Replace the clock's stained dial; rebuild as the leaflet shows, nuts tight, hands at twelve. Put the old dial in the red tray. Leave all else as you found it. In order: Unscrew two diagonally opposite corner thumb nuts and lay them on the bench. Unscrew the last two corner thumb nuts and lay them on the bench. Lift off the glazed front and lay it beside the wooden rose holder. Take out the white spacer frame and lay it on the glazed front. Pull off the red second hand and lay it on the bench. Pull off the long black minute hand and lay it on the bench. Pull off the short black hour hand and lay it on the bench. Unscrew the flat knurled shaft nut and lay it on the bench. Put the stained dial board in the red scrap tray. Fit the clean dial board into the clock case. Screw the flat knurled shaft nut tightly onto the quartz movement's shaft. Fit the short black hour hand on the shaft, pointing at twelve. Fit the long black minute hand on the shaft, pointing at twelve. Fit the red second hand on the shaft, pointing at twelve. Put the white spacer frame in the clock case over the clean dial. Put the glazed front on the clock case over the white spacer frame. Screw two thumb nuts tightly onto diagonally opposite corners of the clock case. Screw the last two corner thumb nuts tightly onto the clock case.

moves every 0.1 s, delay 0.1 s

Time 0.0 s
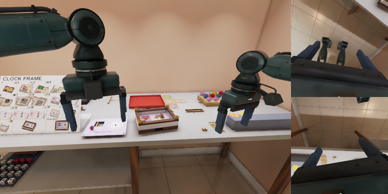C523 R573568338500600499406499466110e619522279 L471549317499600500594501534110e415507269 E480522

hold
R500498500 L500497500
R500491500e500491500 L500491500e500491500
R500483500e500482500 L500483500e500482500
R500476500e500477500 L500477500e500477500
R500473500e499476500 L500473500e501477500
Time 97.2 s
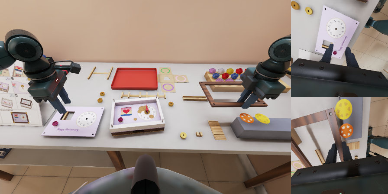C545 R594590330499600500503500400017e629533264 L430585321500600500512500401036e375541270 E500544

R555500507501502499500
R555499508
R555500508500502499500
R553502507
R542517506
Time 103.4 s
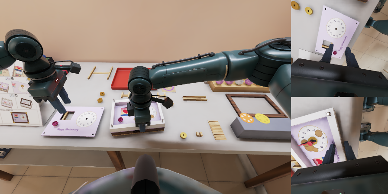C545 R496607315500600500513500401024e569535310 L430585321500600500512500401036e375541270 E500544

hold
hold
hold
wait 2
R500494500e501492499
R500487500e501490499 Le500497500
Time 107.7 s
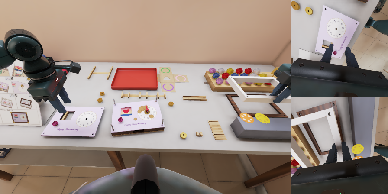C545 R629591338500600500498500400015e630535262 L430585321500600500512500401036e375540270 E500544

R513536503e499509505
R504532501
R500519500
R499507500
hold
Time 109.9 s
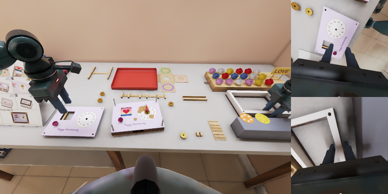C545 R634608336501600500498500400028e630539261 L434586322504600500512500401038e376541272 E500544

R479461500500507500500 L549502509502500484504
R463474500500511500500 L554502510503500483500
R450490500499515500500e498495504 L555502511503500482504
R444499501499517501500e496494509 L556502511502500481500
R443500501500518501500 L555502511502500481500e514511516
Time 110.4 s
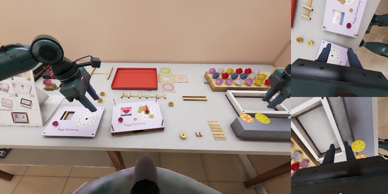C545 R616595336501600500480500402028e630536262 L460587327533594504512500401049e383547281 E500544

R443500500500518500500 L556501510503500482500e517513517
R443500500500518500497 L554502510503500482500e518515516
R443500500500518501497 L548510509502500484500
R443501500500518501500 L538520507502500487500
R443500500500518501500 L522527504
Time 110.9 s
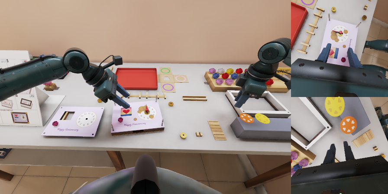C545 R586595335501600500449500414025e624534273 L488590332560579507512499401049e392555289 E500544

R443500500500517501500e480494529 L507528502501500497500
R443500500500517501500e477493530 L500518501
R443500500500518500500e474495531
R443500500500518500500e471496531
R443500501500518501497e468495530
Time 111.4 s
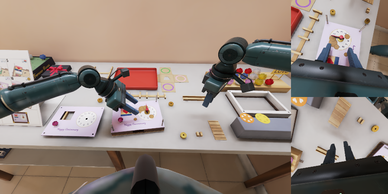C545 R558595335501600500427500432025e614531286 L492599333564576508512500401049e393559288 E500544

R443499501500518501500e464494529
R443499500501518501500
R443500500501517500500
R444500500500517501500
R444500500500518501500e455498520
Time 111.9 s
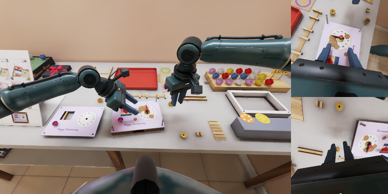C545 R524595334501600500408501462022e589529303 L492599333564576508512500401049e392559288 E500544

R446501500500517501500e455496516
R456504500501514500500e461500512
R468507500501510500500e470504508
R483505500500505501500
R494502500
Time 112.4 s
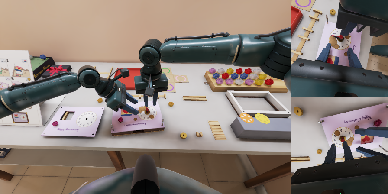C545 R502596334501600500401501485022e572529309 L492599333564576508512500401049e392559288 E500544

hold
hold
R500511500 L501507499
R500520500500500500497 L502514499
R500520500 L501517499
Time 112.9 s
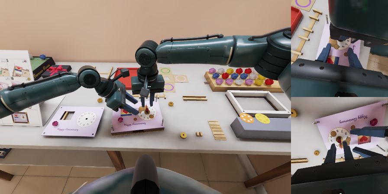C544 R501600334500600499401500487022e571532310 L492601333564576508512500401049e393561288 E500544

R500514500 L500515499
R500507500 L500513499
L500510500
R500500500 L500510500
R500501500500500500481 L500513500499500501500
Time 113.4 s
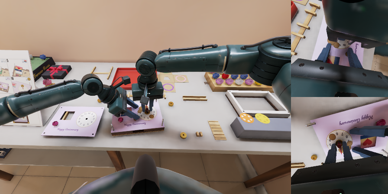C544 R501605334500600500401500487019e571534310 L492606333565576508512500401050e393563287 E500544

hold
R499501501500500500500 L500513500
hold
hold
hold
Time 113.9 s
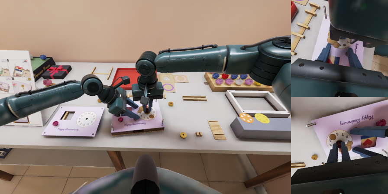C544 R501605334500600500401500487011e570534310 L492606333565575507512500401050e393563288 E500544

R499498501
R499495501
R499492501
R500491501
R501494501
R501495501
R500497501
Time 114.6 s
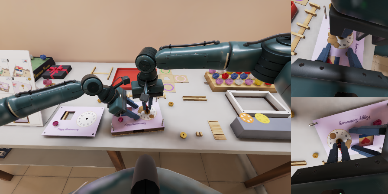C544 R501601334500600500401500487011e571532310 L492606333565575507512500401050e393563288 E500544

hold
hold
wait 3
R501501502
hold
R500501502
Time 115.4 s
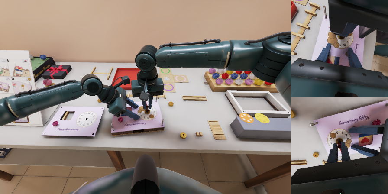C544 R501600334500600500401500487011e571532310 L492606333565575507512500401050e393563288 E500544

hold
hold
R504490501
R511482502
R527485503e524489493
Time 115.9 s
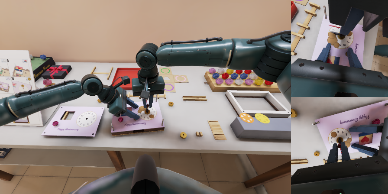C544 R502597334500600500401500487011e571531310 L493606333565575507512500401050e393563288 E500544

R542495504500501500500e536493489
R551501505e541498486
R551503505499501500500e540501484
R545514504
R535527504500501499500
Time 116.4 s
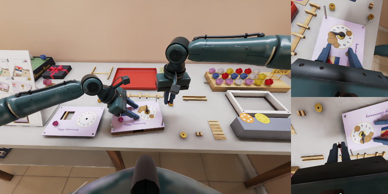C544 R525595336499600500401499488011e590528304 L492606333565575507512500401050e393563288 E500544

R520537503
R507540502
R500533501
R499524501
R500515501
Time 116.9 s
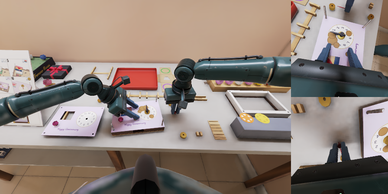C544 R532613337500600500401500489011e595537302 L492606333565575507512500401050e393563288 E500544

R500510501e498501501
Le501500501
hold
hold
hold
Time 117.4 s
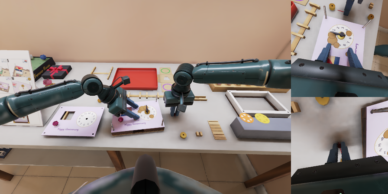C544 R532616337500600501401500489011e595538302 L492606333565575507512500401050e393563288 E500544

R500502501499500500510
hold
hold
hold
R500499501
R499487501
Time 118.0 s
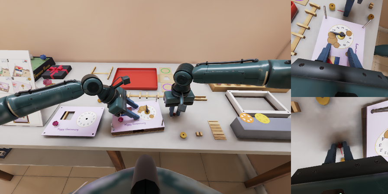C544 R532616337500600500401500489021e595538302 L492606333565575507512500401050e393563288 E500544

R499472501
R498459501
R492454500
R474465499500500500500
R456481498500499500500e468488514
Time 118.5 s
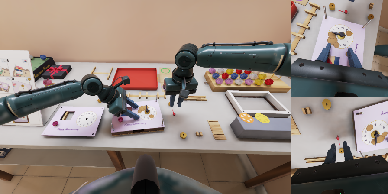C544 R529598337500600500401500489021e595531301 L492606333565575507512500401050e393563288 E500544

R447494497e458492517
R447500497
R455505498
R467508499500499501500
R482506500
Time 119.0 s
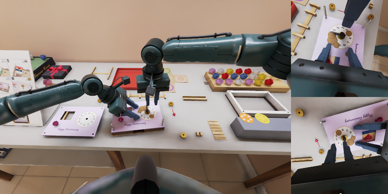C544 R502596334500600500401500487021e572530309 L493606333565575507512500401050e393563288 E500544

R494503501
R500501502500500500500
hold
R501502501
R501509501
R501516502
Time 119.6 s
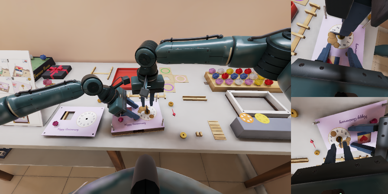C544 R501597334500600500401500487021e571530310 L492606333565575507512500401050e393563288 E500544

R500519502
R500517501
R500514501
R501510501
Re499498500
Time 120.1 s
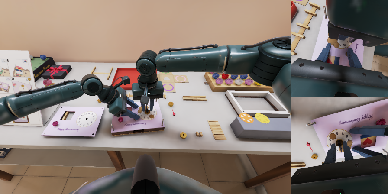C544 R501606334500600500401500487021e571535310 L492606333565575507512500401050e393563288 E500544

hold
hold
hold
R500501501499499500479
hold
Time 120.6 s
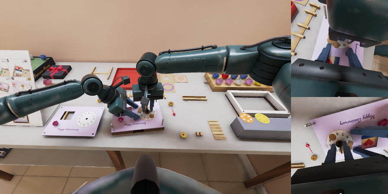C544 R501606334500600500401500486016e570534310 L492606333565575507512500401050e393563288 E500544

R500501501500500500500
hold
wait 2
R500498501
R500494501
R500490501
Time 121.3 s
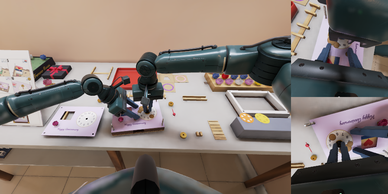C544 R501606334500600500401500486011e571533310 L493606333565575507512500401050e393563288 E500544

R500491501
R500492501
R500493501
R500496501
hold
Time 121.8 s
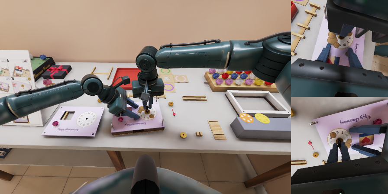C544 R501601334500600500401500486011e571532310 L493606333565575507512500401050e393563288 E500544

hold
R505491499
R512482496
R528485491
R543495486499501500500e543493486
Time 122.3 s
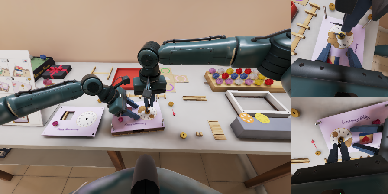C544 R503596334500600500401500486011e574529309 L493606333565575507512500401050e393563288 E500544

R552501483e549496481
R553503482e549499477
R549510484e545504476
R542519486500501499500e537508478
R526533492e519514489
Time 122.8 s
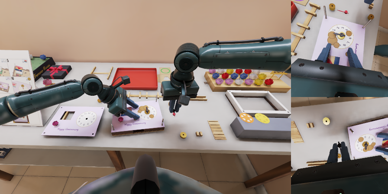C544 R531597324500600500401500487011e602529297 L492606333565575507512500401050e393563288 E500544

R510543498
R501539501
R500529501
R500518501
R500511501
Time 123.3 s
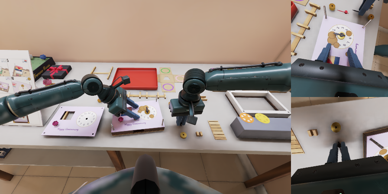C544 R536615323500600500401500488011e603537297 L493606333565575507512500401050e393563288 E500544

hold
hold
R500503501499500500510
hold
hold
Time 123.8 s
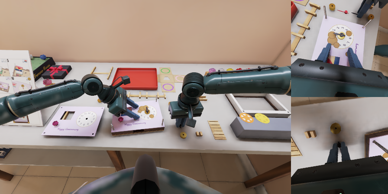C544 R535616323500600500401500488011e603538297 L493606333565575508512500401050e393563288 E500544

hold
R499496501
R499484501
R499469501
R499458501e504477495
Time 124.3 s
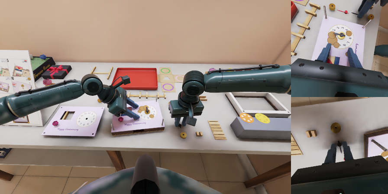C544 R535613322500600500401500488021e603537297 L493606333565575507512500401050e393563288 E500544

R490459504
R475468511500500500500
R461482515
R454493517500499500500
R453499518e455498521
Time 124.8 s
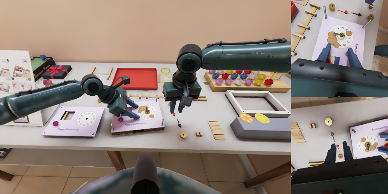C544 R523595327500600500401500488021e591528303 L493606333565575507512500401050e393563288 E500544

R453501518e454500518
R458503516e458503514
R468508512e469505509
R480508509
R491505505
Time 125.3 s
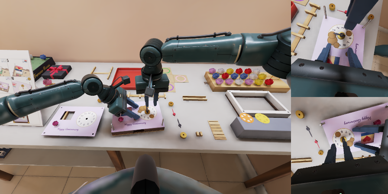C544 R503596334501600500401501487021e573529309 L493606333565575507512500401050e393563288 E500544

hold
hold
hold
R501509501
R501518501500499500500
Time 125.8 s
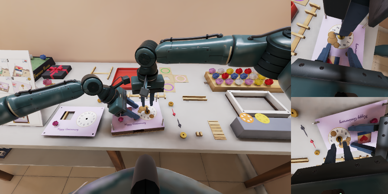C544 R501597335500600500401500487021e571530310 L493606333565575507512500401050e393563288 E500544

R501521501
R500519501
R500515501
R500511501
R500506501
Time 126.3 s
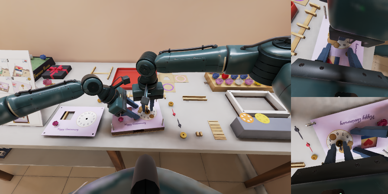C544 R501606334500600500401500486021e570535310 L493606333565575507512500401050e393563288 E500544

hold
hold
R500501501499500500479
hold
R500501501500500500500
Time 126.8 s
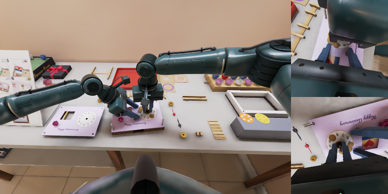C544 R501607334500600500401500486012e570535310 L493606333565575507512500401050e393563288 E500544

hold
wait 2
R500497501
R500494501
R500491501
R500493501
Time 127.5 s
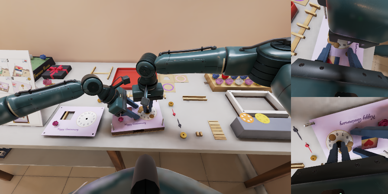C544 R501606334500600500401500486011e570534310 L493606333565575507512500401050e393563288 E500544

R500493501
R500493500
R500493501
R500494501
R500496501
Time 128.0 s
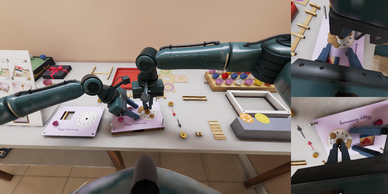C544 R501601334500600500401500486011e571533310 L493606333565575507512500401050e393563288 E500544

hold
hold
hold
R503491502e504492498
R509482504e507487497
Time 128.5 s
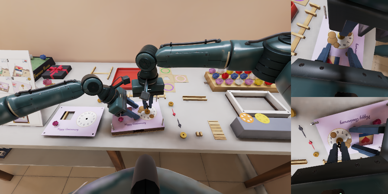C544 R501600334500600500401500486011e571532310 L493606333565575507512500401050e393563288 E500544

R524485508
R538495512
R547501515499501500500
R549501515
R549501515e533500486
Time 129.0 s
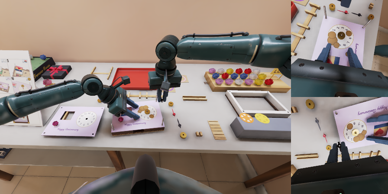C544 R518595340500600500401500487011e583529306 L493606333565575507512500401050e393563288 E500544

R547504515e529500486
R538517513500501500500e521507490
R527531509
R514538505
R505539503
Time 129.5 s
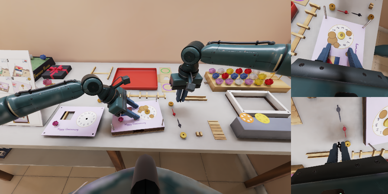C544 R538605346500600500401500488011e597535301 L493606333565575507512500401050e393563288 E500544

R500531502
R500522501
R500514501
R500509501
R500505501
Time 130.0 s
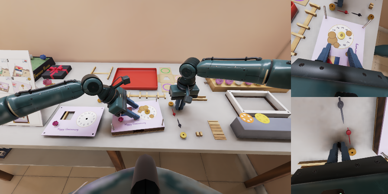C544 R538616346500600500401500488011e596540302 L493606333565575507512500401050e393563288 E500544

hold
hold
R500502500500500500510
hold
hold
hold
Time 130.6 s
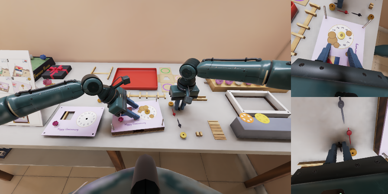C544 R539616346500600500401500488021e596540302 L492606333565575508512500401050e393563288 E500544

R499496501 L499509499
R499484501e501488499 L499502499
R499469501 L499494500
R499457499 L500486500
R492458497500508500505 L500481500
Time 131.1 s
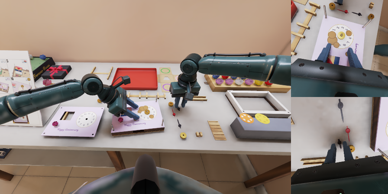C545 R538608346500600500401500488021e597534300 L492605333564576507512499401049e393561288 E500544

R480468494500522500500 L500481500
R469481491500533500507e480486509 L494486500500500500482
R464492490500539500500e477489510 L484494498
R462499489500541500505e474494511 L473501497500500500471
R461501488500542501500e475496510 L466503496
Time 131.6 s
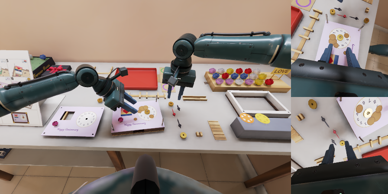C545 R525595342500600500407500538036e587528304 L488598332564577507512500401032e388558285 E500544

R461501489500542501503e474496509 L465503496
R462500489500542501500e471496509 L469502496
R464501490500540500500e472496507 L479502497
R468500491500536501500e473496506 L491501499
R478500493500526501500
